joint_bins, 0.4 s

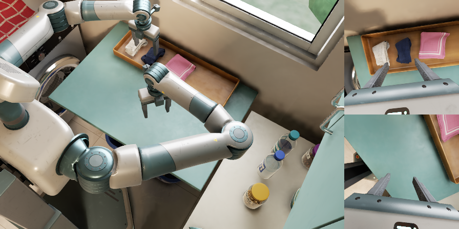R joints 82 46 -84 131 -95 94 -145, 456 -197 989, 0 -1 -100, 77 -64 1, 81. L joints 79 13 -79 73 73 -92 59, 722 30 966, 10 0 -100, 1 -100 0, 93. Torso joints 761. Base. Camera -98 -544 2205, 42 21 -88, 53 -85 5

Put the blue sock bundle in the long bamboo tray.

128 129 128 128 129 128 127 161 127 163 135 193 144 111 157 189 127 128 128 128
